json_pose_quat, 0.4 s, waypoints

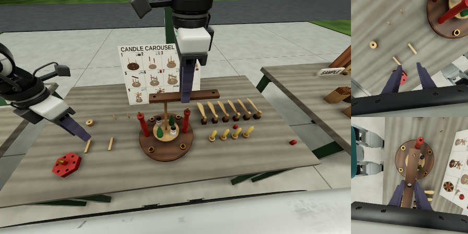R 408 -60 272, -1 0 -100, 100 0 -1, 29. L 381 300 148, 0 0 -100, -49 -87 0, 46. Base. Head -6 52. Camera 145 -7 499, 62 -6 -78, -10 -100 0
{"right": {"position": [0.408, -0.060, 0.272], "rotation": [0.001, -0.707, -0.708, 0.003], "gripper": 0.029}, "left": {"position": [0.381, 0.300, 0.148], "rotation": [0.000, 0.967, -0.255, -0.002], "gripper": 0.046}, "base": [0.000, 0.000, 0.000], "head": [-0.098, 0.900]}

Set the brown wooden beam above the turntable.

{"right": {"position": [0.430, 0.005, 0.274], "rotation": [0.001, -0.706, -0.708, -0.002], "gripper": 0.000}, "left": {"position": [0.381, 0.300, 0.147], "rotation": [0.001, 0.967, -0.255, -0.001]}}
